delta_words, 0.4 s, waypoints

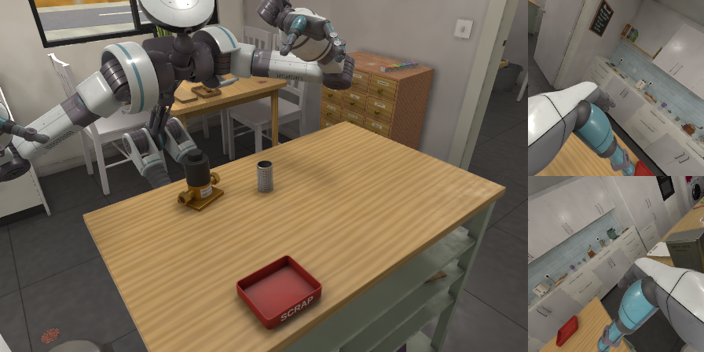R -534 350 690, 87 44 -22, -25 1 -97, 79, tips 21 -12 152, 21 119 156, 8 55 93. L 118 226 985, -10 42 -90, -99 -3 10, 119, tips 21 12 152, 30 -128 154, 6 -128 154. Camera 1463, -1 52 85, 100 3 0

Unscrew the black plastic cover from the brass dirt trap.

R right 25 down 7 away 8 tipnear 1 ccw 5 tipleft 2 close 22t500517501i500487499m500499500 L left 44 down 21 near 16 tipaway 6 cw 9 tipright 7 close 16t500486503i500510502m500506500
